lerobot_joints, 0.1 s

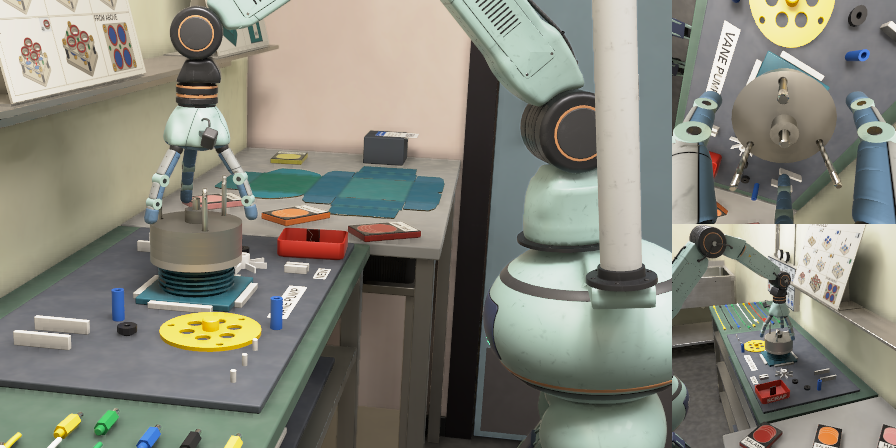R joints -15 27 91 -2 55 17, 506 141 146, 1 1 -100, 100 -1 1, 142, tips 0 -83 147, 71 41 147, -71 41 147. Torso joints 286. Base. Camera 67 1431 465, 17 -95 -24, -98 -18 3
{"j1.pos": -15.4, "j2.pos": 26.8, "j3.pos": 90.9, "j4.pos": -2.1, "j5.pos": 55.0, "j6.pos": 16.8, "grip.pos": 100, "thumb_x.pos": 0.0, "thumb_y.pos": -82.6, "thumb_z.pos": 146.7, "index_x.pos": 71.2, "index_y.pos": 41.5, "index_z.pos": 146.7, "middle_x.pos": -71.0, "middle_y.pos": 41.3, "middle_z.pos": 147.1, "t1.pos": 285.9, "forward.pos": 0.0, "left.pos": 0.0, "turn_left.pos": 0.0}

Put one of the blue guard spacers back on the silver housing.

{"j1.pos": -15.5, "j2.pos": 24.2, "j3.pos": 88.4, "j4.pos": -2.0, "j5.pos": 60.1, "j6.pos": 16.7, "grip.pos": 100, "thumb_x.pos": 0.0, "thumb_y.pos": -82.5, "thumb_z.pos": 147.1, "index_x.pos": 71.0, "index_y.pos": 41.5, "index_z.pos": 146.8, "middle_x.pos": -70.8, "middle_y.pos": 41.1, "middle_z.pos": 147.2, "t1.pos": 285.9, "forward.pos": -0.2, "left.pos": -0.2, "turn_left.pos": 0.0}
